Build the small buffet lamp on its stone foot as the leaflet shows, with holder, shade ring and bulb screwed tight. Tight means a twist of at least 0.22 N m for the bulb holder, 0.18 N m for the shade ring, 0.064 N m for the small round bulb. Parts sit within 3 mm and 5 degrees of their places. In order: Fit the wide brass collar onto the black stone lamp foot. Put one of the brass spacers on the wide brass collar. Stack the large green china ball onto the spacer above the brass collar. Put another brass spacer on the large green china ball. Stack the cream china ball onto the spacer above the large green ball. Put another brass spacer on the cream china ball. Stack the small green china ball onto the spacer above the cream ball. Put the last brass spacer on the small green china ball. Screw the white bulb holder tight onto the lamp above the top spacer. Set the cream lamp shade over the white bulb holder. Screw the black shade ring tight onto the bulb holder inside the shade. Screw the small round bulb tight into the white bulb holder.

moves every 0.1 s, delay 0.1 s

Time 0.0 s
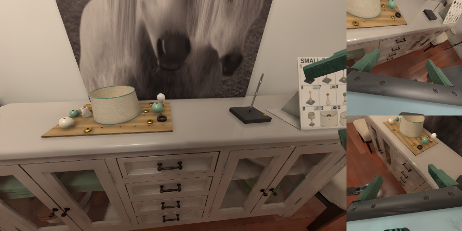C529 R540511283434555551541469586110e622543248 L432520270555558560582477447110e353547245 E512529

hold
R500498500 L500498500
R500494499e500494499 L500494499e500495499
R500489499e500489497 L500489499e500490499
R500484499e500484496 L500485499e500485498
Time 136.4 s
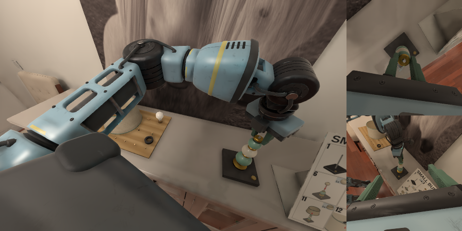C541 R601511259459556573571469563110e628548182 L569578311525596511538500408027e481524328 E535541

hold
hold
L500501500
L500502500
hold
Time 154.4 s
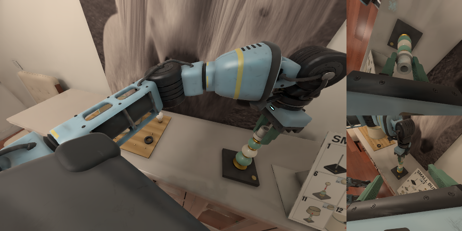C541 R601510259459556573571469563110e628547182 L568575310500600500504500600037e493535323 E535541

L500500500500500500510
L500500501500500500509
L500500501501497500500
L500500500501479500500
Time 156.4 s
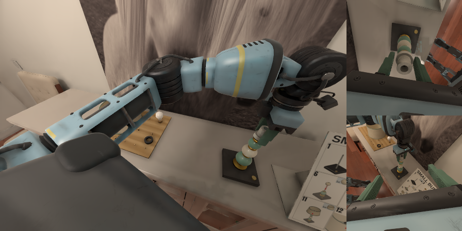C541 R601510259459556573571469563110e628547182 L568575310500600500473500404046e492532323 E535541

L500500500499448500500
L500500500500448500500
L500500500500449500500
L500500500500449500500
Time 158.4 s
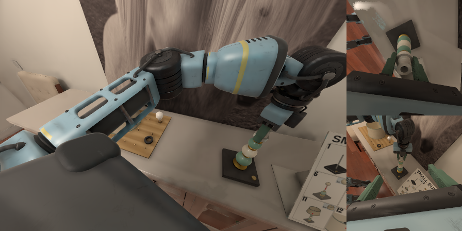C541 R601510259459556573571469563110e628547182 L568575310500600500583500556036e492528322 E535541

L501500499500550500500
L500500499500551500493
L500500499500552500504
L500500499501551500500
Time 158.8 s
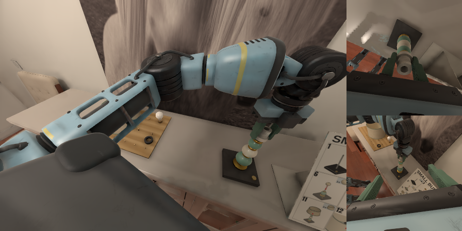C541 R601510259459556573571469563110e628547182 L568575310500600500599500486036e492529322 E535541

L500500499501552500500
L500500499501552500500
L500500499501552501500
L500500500501552501500
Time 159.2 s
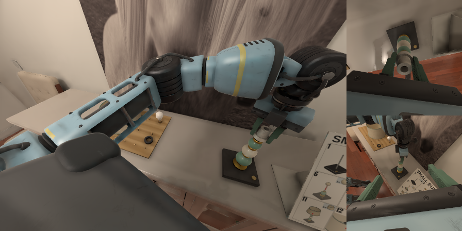C541 R601510259459556573571469563110e628547182 L568575310500600500561500421036e492531322 E535541

L500500500500552500500
L500500500501552500500
L500500500501552500500
L500500500501552500500
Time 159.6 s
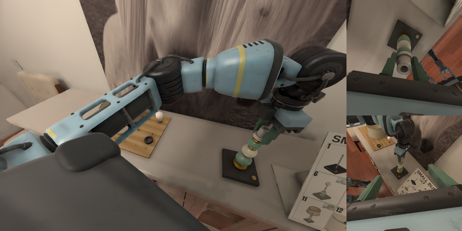C541 R601510259459556573571469563110e628547182 L568576310500600500488500401036e493532322 E535541

L500500500501552500500
L500500500501552500500
L500500501501551500500
L500500501501551500500
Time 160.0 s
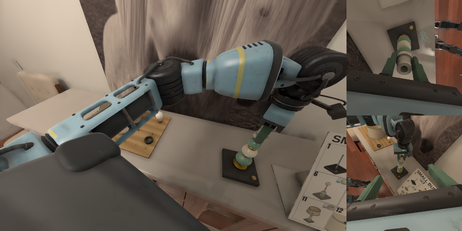C541 R601510259459556573571469563110e628547182 L568576310500600499422499438036e493533322 E535541

L500500501501551500500
L500500501501552500500
L500500501501551500500
L501500501501551500500
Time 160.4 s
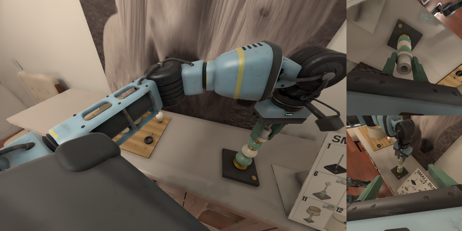C541 R601510259459556573571469563110e628547182 L568576310499600499400500510036e493534322 E535541

L501500501501552500500
L501500501501552499500
L501500501501551500500
L501500501500552500500
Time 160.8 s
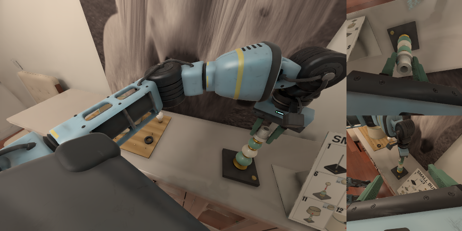C541 R601510259459556573571469563110e628547182 L568576310500600500436500577036e493535323 E535541

L501500501500552500500
L501500500501548500500
L501500500500530500500
L501500500500511500500
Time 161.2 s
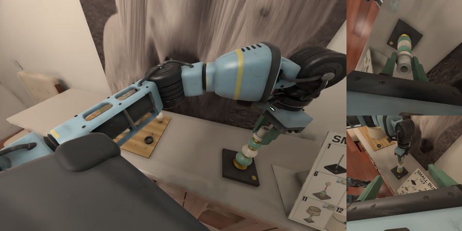C541 R601510259459556573571469563110e628547182 L568576310500600500502500600036e493535323 E535541

hold
hold
L501500500500499499510
L501500500500495499500
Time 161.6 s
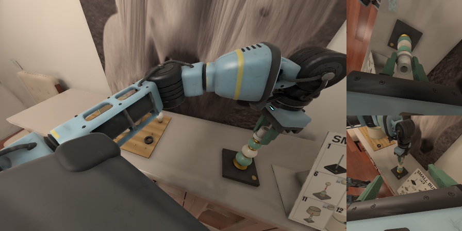C541 R601510259459556573571469563110e628547182 L568576310500600499506501600036e494535323 E535541

L501500500500478500500
L501500500500460500500
L500500500500451500500
L500500500500448500500
